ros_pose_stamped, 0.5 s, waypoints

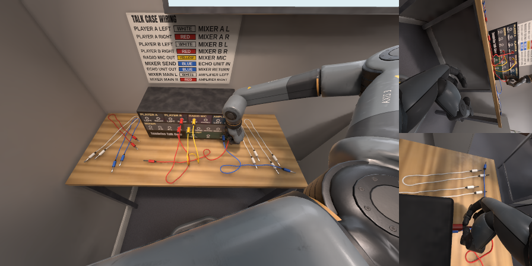R 467 -275 894, 45 23 -86, -65 -58 -49, 0, tips 16 34 106, 24 51 107, 6 44 67, -13 42 60. L 86 145 736, 21 -96 19, -87 -9 49, 12, tips 17 -26 108, 26 -66 109, 6 -44 75, -13 -40 66. Base. Head -16 52. Camera 125 -23 1439, 59 -17 -79, -28 -96 0
right_pose: {position: {x: 0.4673, y: -0.2749, z: 0.8943}, orientation: {x: -0.874, y: 0.410, z: -0.159, w: 0.205}}
right_gripper: {position: 0.0000}
right_thumb: {thumb_x: 0.0161, thumb_y: 0.0343, thumb_z: 0.1065}
right_index: {index_x: 0.0243, index_y: 0.0510, index_z: 0.1074}
right_middle: {middle_x: 0.0056, middle_y: 0.0440, middle_z: 0.0667}
right_ring: {ring_x: -0.0134, ring_y: 0.0417, ring_z: 0.0599}
left_pose: {position: {x: 0.0863, y: 0.1452, z: 0.7360}, orientation: {x: 0.581, y: -0.258, z: 0.456, w: 0.623}}
left_gripper: {position: 0.0123}
left_thumb: {thumb_x: 0.0175, thumb_y: -0.0260, thumb_z: 0.1080}
left_index: {index_x: 0.0257, index_y: -0.0659, index_z: 0.1091}
left_middle: {middle_x: 0.0056, middle_y: -0.0438, middle_z: 0.0747}
left_ring: {ring_x: -0.0131, ring_y: -0.0400, ring_z: 0.0665}
base: {forward: 0.0000, left: 0.0000, turn_left: 0.000}
head: {pan: -0.286, tilt: 0.909}

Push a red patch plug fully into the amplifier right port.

right_pose: {position: {x: 0.4563, y: -0.2788, z: 0.9109}, orientation: {x: -0.875, y: 0.409, z: -0.159, w: 0.205}}
right_gripper: {position: 0.0128}
right_thumb: {thumb_x: 0.0172, thumb_y: 0.0265, thumb_z: 0.1073}
right_index: {index_x: 0.0259, index_y: 0.0665, index_z: 0.1093}
right_middle: {middle_x: 0.0056, middle_y: 0.0435, middle_z: 0.0744}
right_ring: {ring_x: -0.0132, ring_y: 0.0407, ring_z: 0.0668}
left_pose: {position: {x: 0.0848, y: 0.1460, z: 0.7362}, orientation: {x: 0.580, y: -0.258, z: 0.456, w: 0.623}}
left_gripper: {position: 0.0124}
left_thumb: {thumb_x: 0.0174, thumb_y: -0.0261, thumb_z: 0.1080}
left_index: {index_x: 0.0258, index_y: -0.0659, index_z: 0.1091}
left_middle: {middle_x: 0.0056, middle_y: -0.0442, middle_z: 0.0751}
left_ring: {ring_x: -0.0133, ring_y: -0.0400, ring_z: 0.0666}
base: {forward: -0.0004, left: 0.0000, turn_left: 0.000}
